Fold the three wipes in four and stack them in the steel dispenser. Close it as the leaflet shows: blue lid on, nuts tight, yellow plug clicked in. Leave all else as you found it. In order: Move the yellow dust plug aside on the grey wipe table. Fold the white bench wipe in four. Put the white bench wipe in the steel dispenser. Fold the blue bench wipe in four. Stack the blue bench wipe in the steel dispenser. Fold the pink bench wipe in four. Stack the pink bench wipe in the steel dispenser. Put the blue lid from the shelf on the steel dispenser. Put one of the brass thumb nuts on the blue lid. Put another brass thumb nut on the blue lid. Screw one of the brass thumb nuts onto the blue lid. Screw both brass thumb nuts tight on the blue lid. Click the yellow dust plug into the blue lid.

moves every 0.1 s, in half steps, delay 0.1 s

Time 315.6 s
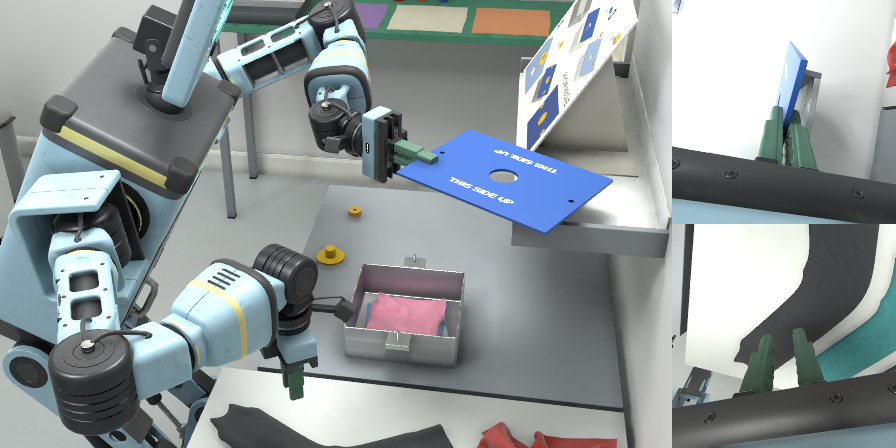C532 R474735503500600500538500407020e421678447 L530668559571500429500600500005e492653674

L482498526501524498500
L486496529499524498500
L486498529497526497500
L486498529497526497500
L486498529499524498500
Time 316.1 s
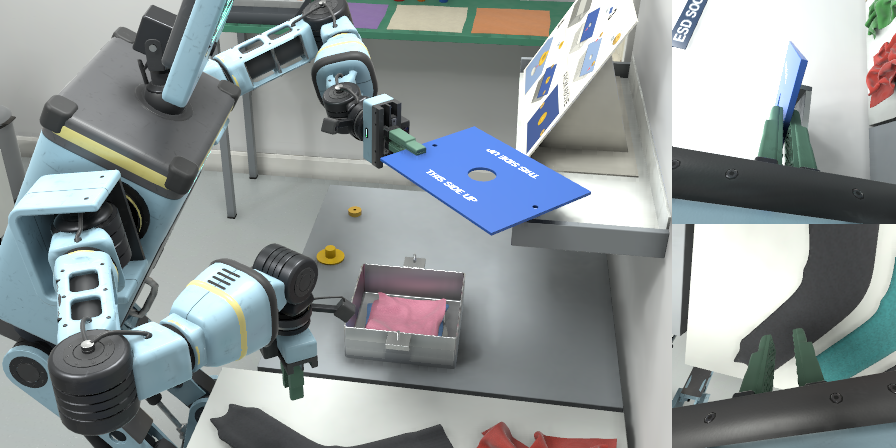C532 R474735503500600500538500407020e421678447 L526668565552501415500600501005e489657687

L487498530498524499500
L487496532498524499500
L488498536499524498500
L488498536497526497500
L490500537496526499500
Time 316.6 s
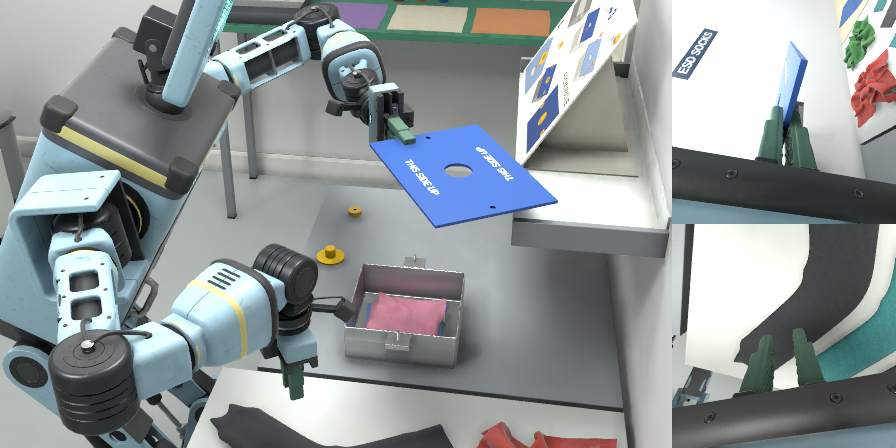C532 R474735503500600500538500408020e421678447 L522668574530501404500600501005e483665700

L489500538498524499500
L487500538499524498500
L488500536497524497500
L491502533496524499500
L491504533498524499500
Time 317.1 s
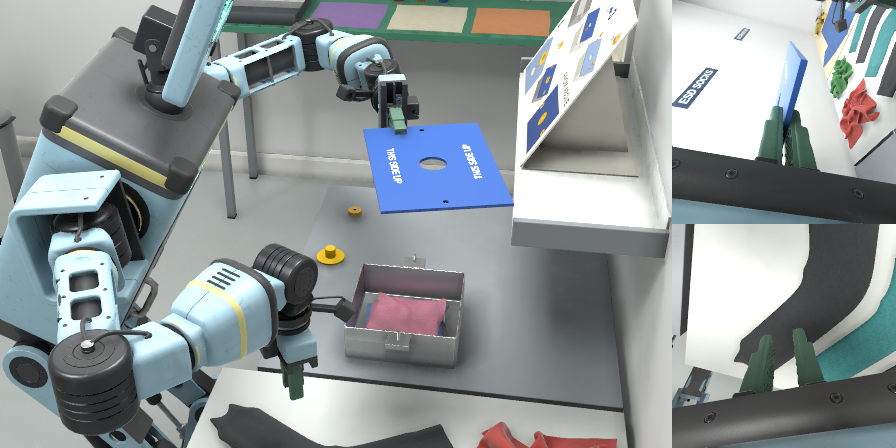C532 R474735503500600500538500407020e421678447 L519669585505501400501600501005e480675707

L491516531498520499500
L492534529496516499500
L494558527496514501500
L495576526498512501500
L497578518498510499500
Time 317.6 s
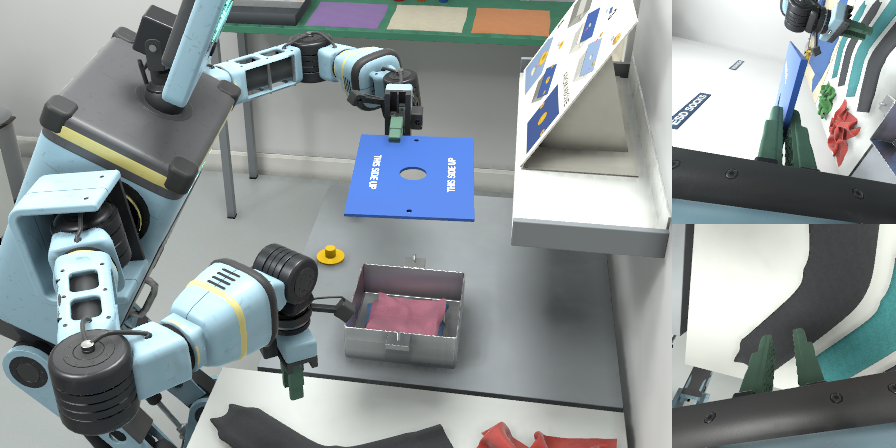C532 R474735503500600500538500407020e421678447 L517679593487501401500600501005e478683710

L497574510498508499500
L496572505
L497570503
L499568504
L501570502e497532495
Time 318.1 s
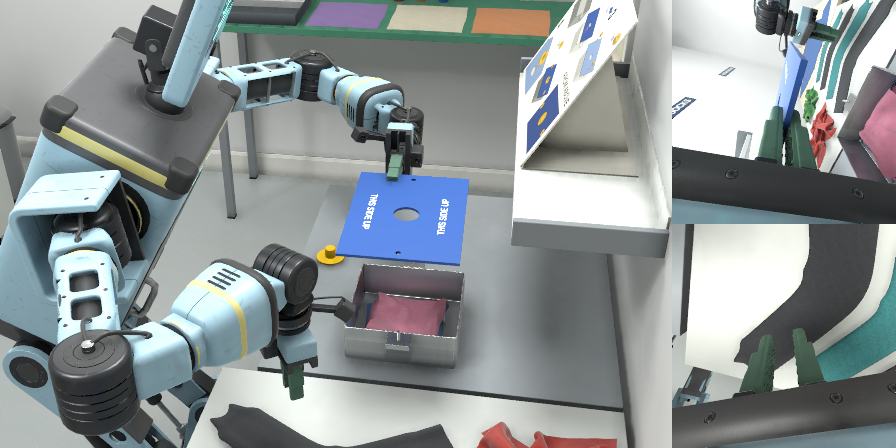C532 R474735503500600500538500407020e421678447 L516702596482501402500600501005e477695709

L499570502e501532490
L499570502496502499500e498534491
L499572502
L500572500498500501500
L500566500
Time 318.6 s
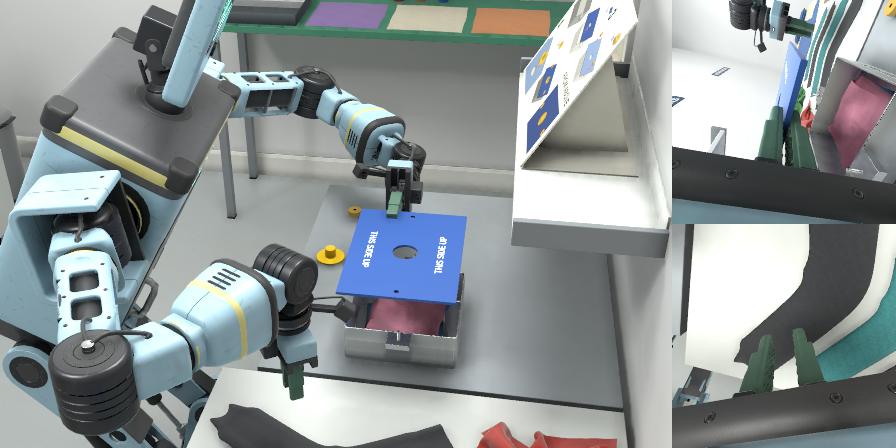C532 R474735503500600500538500407020e421678447 L516720596481500402501600500005e476702707

L498560499
L500546500
L500530500
L498512499
L500502500
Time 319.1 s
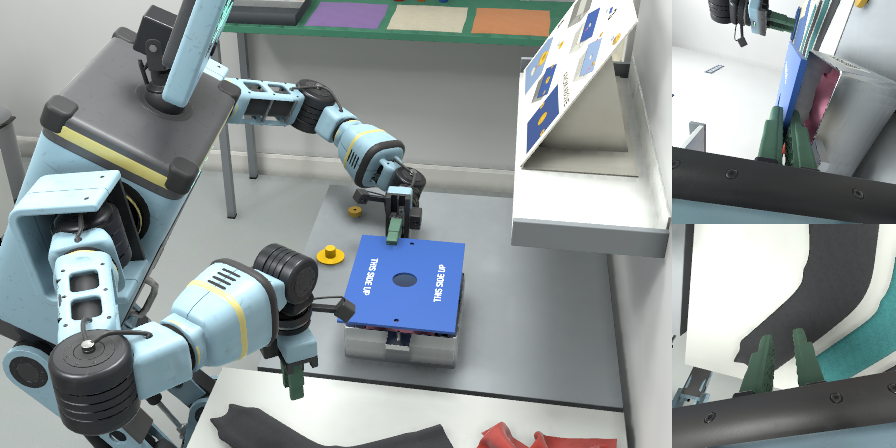C532 R474735503500600500538500408020e421678447 L516734596481500402500600500005e476710705

hold
L500498500496502501500
hold
hold
hold
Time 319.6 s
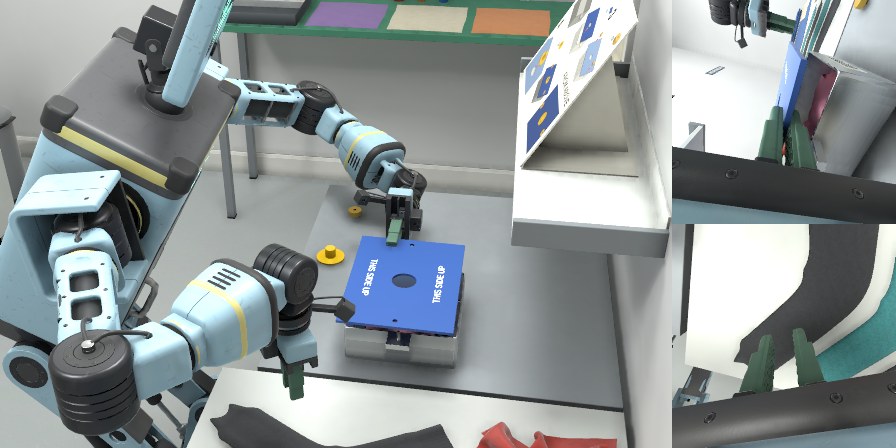C532 R474735503500600500538500408020e421678447 L516734596481499402500600499005e476710704

L502502501
L502506501
L502508501
L504508499
L504508499496500499500
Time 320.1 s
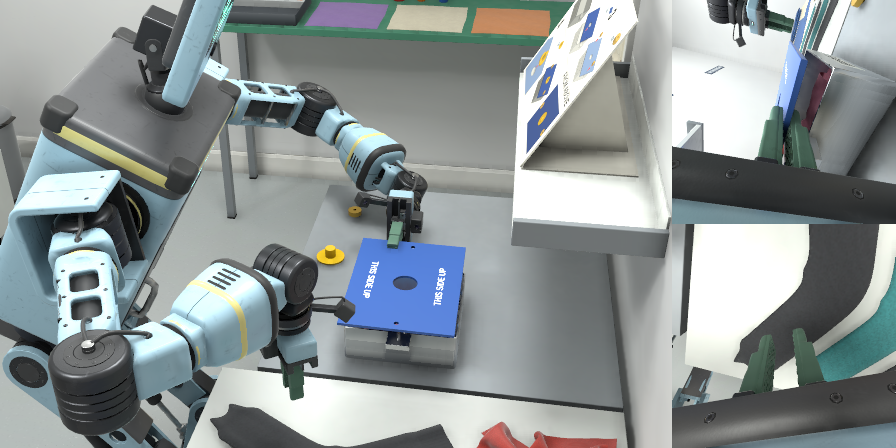C532 R474735503500600500538500408020e421678447 L517735597481499402499600500005e476711704

L502506499
L502502501
hold
hold
L500498500
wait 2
L500500500
L500502500498500499500
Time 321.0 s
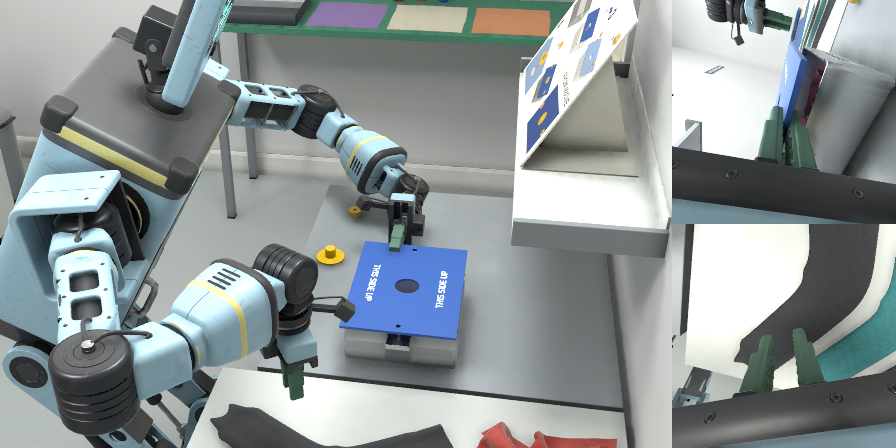C532 R474735503500600500538500408020e421678447 L518737596481499402500600499005e476712703

L500504500
L500504500
L498504499
L498502499
L500502500
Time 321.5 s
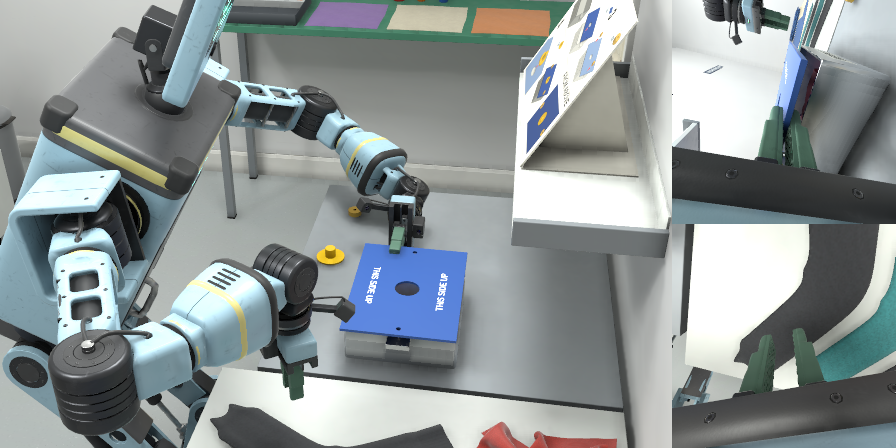C532 R474735503500600500538500408020e421678447 L518738596481499402500600499005e476713702

L500502500
L500502500
L500502500
L500504500
L500504500
